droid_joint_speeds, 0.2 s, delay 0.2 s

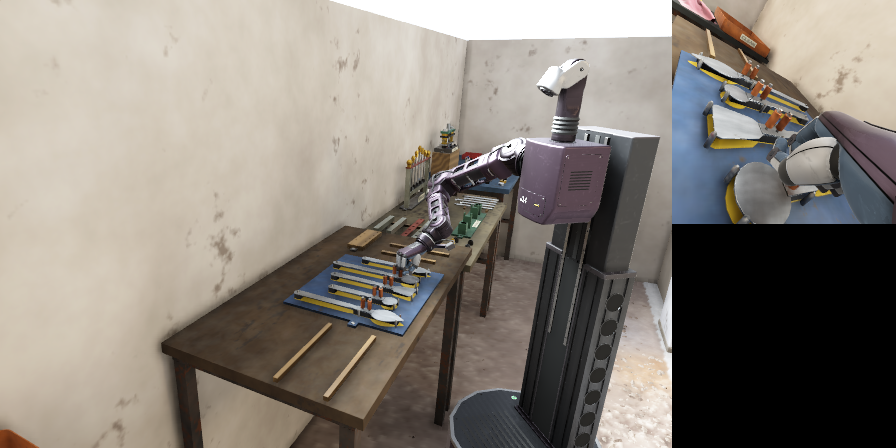R joints 43 55 -85 122 -8 -52 88, 446 -110 854, 28 19 -94, 93 18 32, 0, tips 29 55 86, 17 36 53, 4 33 54, -8 31 50, -19 32 46. Torso joints 704. Base. Camera 922 1104 1462, -20 -93 -32, -98 20 1

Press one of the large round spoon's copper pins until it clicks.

[0.09, 0.04, 0.03, -0.11, 0.16, 0.15, -0.07, 1.00, 0.000, 0.000, 0.000, 0.000, 0.000, 0.000, 0.000, 0.000, 0.000, 0.000, 0.000, 0.000, 0.000, 0.000, 0.000, 0.001, 0.000, 0.000, 0.00]
